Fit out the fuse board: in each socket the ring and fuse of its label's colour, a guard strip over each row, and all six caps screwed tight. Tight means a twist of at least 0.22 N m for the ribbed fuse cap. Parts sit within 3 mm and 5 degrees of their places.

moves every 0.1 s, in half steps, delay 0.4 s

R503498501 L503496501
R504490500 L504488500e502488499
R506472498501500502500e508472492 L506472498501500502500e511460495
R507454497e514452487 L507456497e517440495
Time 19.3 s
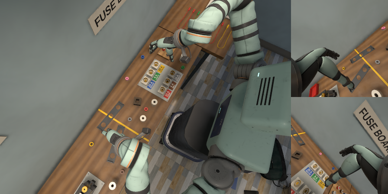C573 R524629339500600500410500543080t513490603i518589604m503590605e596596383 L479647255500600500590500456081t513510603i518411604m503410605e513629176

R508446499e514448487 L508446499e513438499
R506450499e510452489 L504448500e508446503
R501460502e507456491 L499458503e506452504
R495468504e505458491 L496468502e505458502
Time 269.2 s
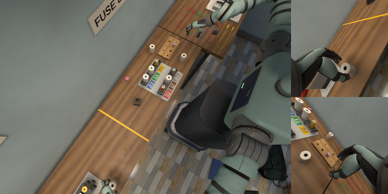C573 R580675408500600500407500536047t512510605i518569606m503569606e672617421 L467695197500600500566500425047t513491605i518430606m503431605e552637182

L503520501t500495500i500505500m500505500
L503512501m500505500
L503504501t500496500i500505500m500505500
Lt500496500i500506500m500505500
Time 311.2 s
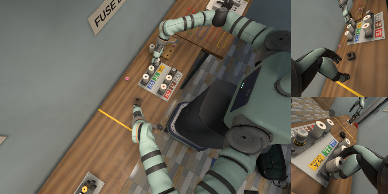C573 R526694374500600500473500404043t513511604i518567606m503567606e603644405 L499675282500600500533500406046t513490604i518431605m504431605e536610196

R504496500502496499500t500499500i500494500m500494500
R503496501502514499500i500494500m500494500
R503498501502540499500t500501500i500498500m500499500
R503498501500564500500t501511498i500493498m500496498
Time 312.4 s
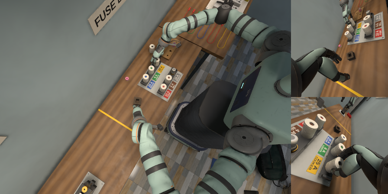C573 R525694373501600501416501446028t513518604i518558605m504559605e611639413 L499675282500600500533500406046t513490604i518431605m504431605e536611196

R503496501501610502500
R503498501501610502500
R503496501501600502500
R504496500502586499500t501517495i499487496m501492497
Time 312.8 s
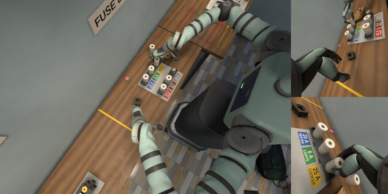C573 R525694373501600499403501524028t513518604i518558605m503559606e608638411 L499675282500600500533500406046t513490604i518431605m504431605e536611196

R504496500502560499500t500507499i500495499m500497499
R504496500501532502500t500499500i500501500m500501500
R504496500501508502500t500499500m500501500
R504496500500488500500t501499500i500502500m500502500
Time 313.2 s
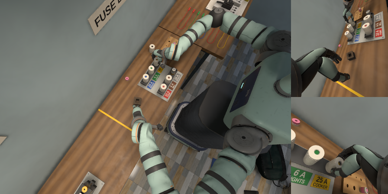C573 R525694373500600499445501584028t513518604i518558605m503559606e596639401 L499675282500600500533500406046t513490604i518431605m504431605e536611196

R504496500500462500500t500498500i500502500m500502500
R504496498500438500500t500495500i500505500m500505500
R504498500500416500500t500493500i499509500m500507500
R503498501500400500500t500495500i499506500
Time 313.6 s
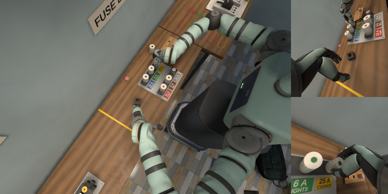C573 R525694373500600500453500588032t513516604i518561606m503561606e595639399 L499675282500600500533500406046t513490604i518431605m504431605e536610196

R503498501498392501500e557492544
R504496500498392501500
R504496500498392501500
R504498503498394501500
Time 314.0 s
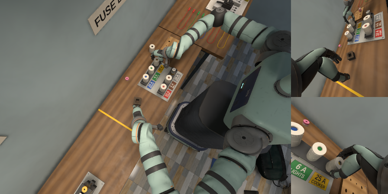C573 R525694373501600500407501536046t513510604i518569606m503568606e605640408 L499675282500600500533500406046t513490604i518431605m504431605e536611196

R500496504498398501500
R499494503498398501500
R503496501498394501500
R504496498498392501500t500502500i500499499m500498499
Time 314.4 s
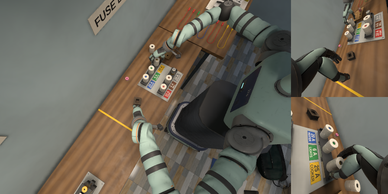C573 R526694373501600501406501466046t513510604i517569606m503569606e612637414 L499675282500600500533500406046t513490604i518431605m504431605e536610196

R504496498498398501500t500506500i500495499m500494499
R502496499498408501500i500495500
R504496498500434500500t500505500i500495500m500495500
R504496498503464501500t500504500i500496500m500496500
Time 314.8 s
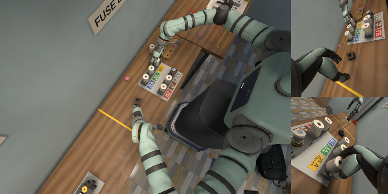C573 R526694374500600500458500409046t513510604i517568605m503568606e604642407 L499675282500600500533500406046t513490604i518431605m504431605e536610196

R504496500503486501500t500504500i500495500m500496500
R505496502t500499500m500495500
Ri500496500m500496500
Rt500502500i500499500m501500500
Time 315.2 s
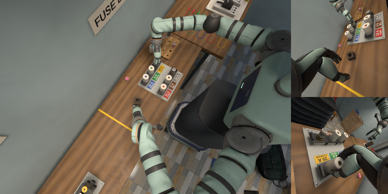C573 R525694373500600499509499400034t513515604i517562605m503561605e593642396 L499675282500600500533500406046t513490604i518431605m504431605e536610196

Rt501512498i500494499m501497499
R503498501500504500500t501521495i500488497m501495498
R503498501500512500500t502525493i500485495m500492497
R503498501500532500500
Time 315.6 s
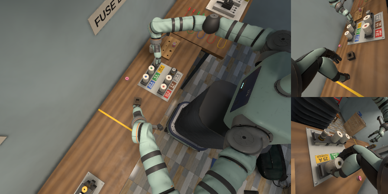C573 R526694373500600499509500400032t513514604i517560605m503559605e593642396 L499675282500600500533500406046t513490604i518431605m504431605e536610196

R503498501500556500500i499484495m500490497
R503498501500580500500t502524493
R503498501500600500500e566490560
R503498501500608500500
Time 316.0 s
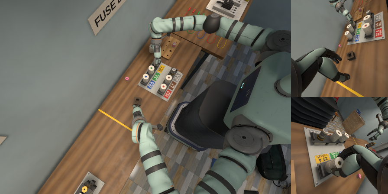C573 R526694373500600500497500400028t513518604i518558605m504559605e596642399 L499675282500600500533500406046t513490604i518431605m504431605e536610196

R503498501500608500500
R503498501498606501500
R504498500498602501500e510494506
R503498501501602502500
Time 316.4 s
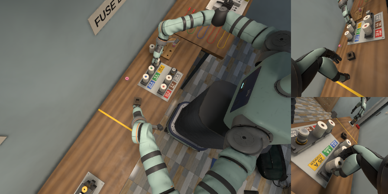C573 R525694373501600501425501433028t513518604i518558605m504559605e609640411 L499675282500600500533500406046t513490604i518431605m504431605e536611196

R503498501501606502500
R503498501501610502500
R503498501501610502500
R503498501503606501500t504523493
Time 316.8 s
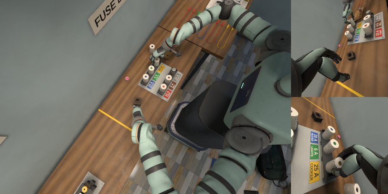C573 R525694373501600500400501505028t512518604i518559605m504559605e611637413 L499675282500600500533500406046t513490604i518431605m504431605e536610196

R503498501502594499500 L503496501
R503496501502570499500t502512497i499492498m500495498
R503496501502542499500t499500500i500500501m500500501
Rt499499500i500501500m500501500
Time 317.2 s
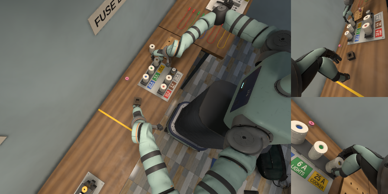C573 R525694373500600499434501575028t512518604i518559605m504559605e600639404 L499675282500600500533500406046t513490604i518431605m504431605e536610196

R504496500500496500500t500499500i500502500m500502500
R504498500500474500500t500499500m500502500
R503498501500448500500t500498500i500502500m500502500
R504498500500424500500t500492500i500508500m500507500
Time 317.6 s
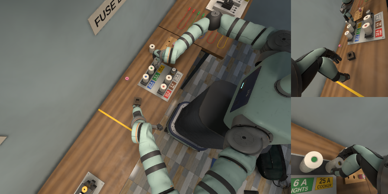C573 R525694373500600499456500590031t512516604i518560606m503560606e594639398 L499675282500600500533500406046t513490604i518431605m504431605e536610196

R504496500501406502500t500494500i500508500
R504496500500394500500i500505500e558494549
R503498501498390501500
R503498501498392501500t501500500
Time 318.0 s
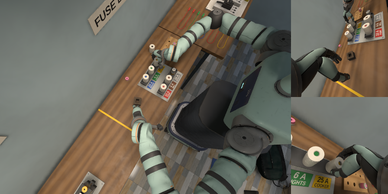C573 R525694373501600500421501561041t512512604i518566605m503566606e601640404 L499675282500600500533500406046t513490604i518431605m504431605e536610196

R504496503498394501500i499500500
R504496503498396501500
R501494502498398501500
R500496500498396501500
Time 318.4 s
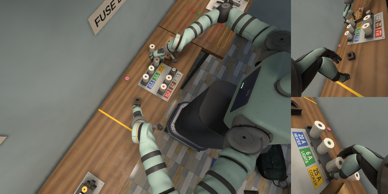C573 R526695373501600501401501483046t512510604i518569605m503569605e611638413 L499675282500600500533500406046t513490604i518431605m504431605e536611196

R502496499498392501500
R502496499498394501500t500505500i500496500m500495500
R502496499498404501500i500495500
R504496498500424500500t500505500i500495500m500495500
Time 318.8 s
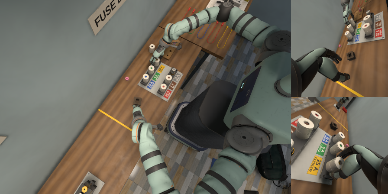C573 R526694374501600501434501425046t513510604i517569605m503569605e609641411 L499675282500600500533500406046t513490604i518431605m504431605e536611196

R504494500503452501500t500504500i500495500m500495500
R504496500503480501500t500504500i500495500m500495500
R504496500502500499500t500499500i500495500m500495500
R505498502502520499500i500495500m500494500
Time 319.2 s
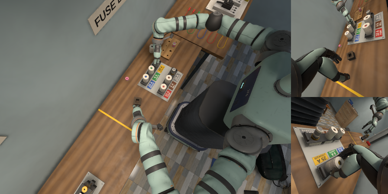C573 R525694373500600499499499400038t513514604i517565605m503564605e595643398 L499675282500600500533500406046t513490604i518431605m504431605e536611196

R503498501500548500500i500499500m500497500
R503498501500572500500t500509499i500495499m500497499e555502552
R504498503500594500500t501518496i500490497m500495497
R502498504500606500500t502526493i500485495m500492496
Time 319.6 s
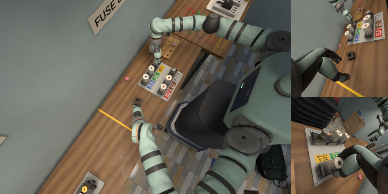C573 R526694373500600500496500400032t513514605i517559606m503559606e595642398 L499675282500600500533500406046t513490604i518431605m504431605e536610196

R502498504500610500500i499485495
R503498501501608502500i499483495m501490497
R504498498499604503500e514476513
R504498500498602501500e502512499
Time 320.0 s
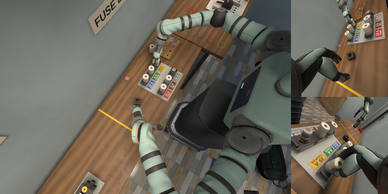C573 R525694373501600501440501420028t512518604i518559605m503559605e607641410 L499675282500600500533500406046t513490604i518431605m504431605e536610196

R503498501499604503500
R503496501499608503500
R503496501501610502500
R503498501503610501500t504523494
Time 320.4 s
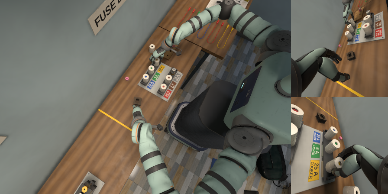C573 R525695373502600500400502497028t511518604i519559605m504559605e611637413 L499676282500600500533500406046t513490604i518431605m504431605e536610196

R503496501503600501500
R503496501501582502500t503516496i498488497m500493498
R502496499501552502500t500505499i499497499m500498499
R504496498502526499500t499500500i500501500m500501500
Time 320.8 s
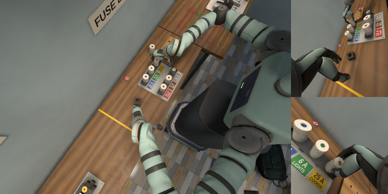C573 R525695373500600499430501571028t512518604i519558605m504559605e602640405 L499675282500600500533500406046t513490604i518431605m504431605e536610196

R504496500500504500500t500499500i501502500m500502500
R503496501501484502500t500498500i500501500m500502500
R504496500500458500500t500498500i500502500m500502500
R504498500500434500500t500494500i500506500m500506500e538502537
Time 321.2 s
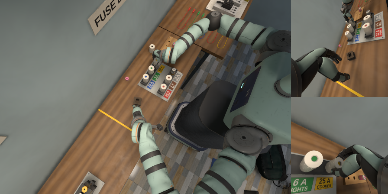C573 R525695373500600500457500590031t511517604i519560605m504560606e594640398 L499675282500600500533500406046t513490604i518431605m504431605e536610196

R503498501498412501500t501494500i499508500m500507500
R504498500498396501500i499506500
R504496500500392500500t501498500
R504496500500392500500
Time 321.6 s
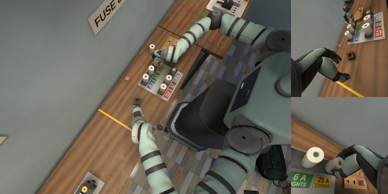C573 R525695373500600500432500573036t512514604i519563605m504563606e599640403 L499675282500600500533500406046t513490604i518431605m504431605e536610196

R503498501498392501500
R501496502496394502500
R500494504498398501500
R501496502498398501500
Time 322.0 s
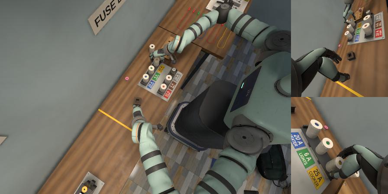C573 R526695373501600501400501502046t513510604i518569605m504569606e611639412 L499675282500600500533500406046t513490604i518431605m504431605e536610196

R502496499498394501500
R502494499498392501500t500503500i500498500m500497500
R504496498498400501500t500506500i500495500m500494500
R504496498498412501500
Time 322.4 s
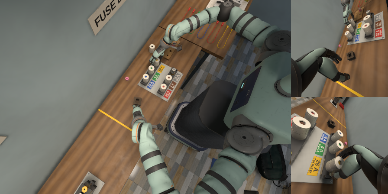C573 R526695374501600501428501430046t513510604i518569605m504569606e610640411 L499675282500600500533500406046t513490604i518431605m504431605e536610196

R504496500500440500500t500505500i500495500m500494500
R504496500503470501500t500504500i500495500m500494500
R503496501503488501500t500504500i500495500m500494500
Rt500499500i500495500m500494500
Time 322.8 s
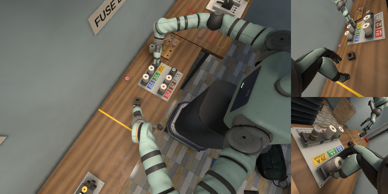C573 R526695373500600499495499400038t513514604i518565605m504564606e596643399 L499675282500600500533500406046t513490604i518431605m504431605e536610196

Rt499500500i500499500m500498499
Rt500509498i499495498m500496498
Rt501519495i499489497m500494497
R504498503500506500500t502526493i499485496m500491497
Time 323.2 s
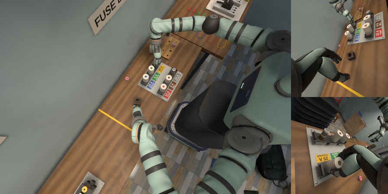C573 R525694373500600499509499400031t513516605i518560606m503560606e593642395 L499675282500600500533500406046t513490604i518431605m504431605e536610196

R504496500500516500500t502524493
R504496500500538500500i499484496m501490497
R503498501500562500500e546502548
R503498501500584500500
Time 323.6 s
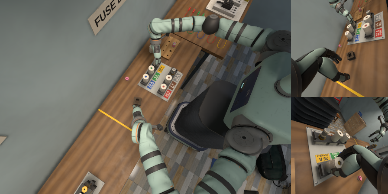C573 R526695373500600500506500400028t513518604i518559605m503559605e593642396 L499675282500600500533500406046t513490604i518431605m504431605e536610196

R503498501500600500500
R503498501500606500500
R503498501500606500500
R503498501498602501500
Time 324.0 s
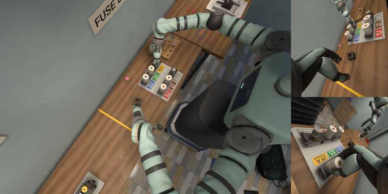C573 R525695373501600501455501411028t513518604i518559605m503559605e603642406 L499675282500600500533500406046t513490604i518431605m504431605e536610196

R504498498498600501500e507496505
R504498498500602500500
R502498499501608502500
R503498501501610502500
